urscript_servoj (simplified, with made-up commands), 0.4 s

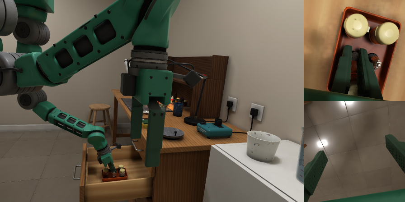R joints 40 -17 95 40 106 164 65, 358 -541 952, 0 0 -100, 0 -100 0, 104. L joints -26 -8 0 80 151 57 17, 404 91 499, 42 0 -91, -1 -100 0, 11. Torso joints 377. Base. Camera 259 -865 1101, 31 93 -19, 95 -30 8
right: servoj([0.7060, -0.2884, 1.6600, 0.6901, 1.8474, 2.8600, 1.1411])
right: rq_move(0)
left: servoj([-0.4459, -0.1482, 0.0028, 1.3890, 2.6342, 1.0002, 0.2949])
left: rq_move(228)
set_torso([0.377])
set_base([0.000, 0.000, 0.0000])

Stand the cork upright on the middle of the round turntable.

left: servoj([-0.4462, -0.2010, 0.0391, 1.4764, 2.6219, 1.0829, 0.2487])
left: rq_move(254)
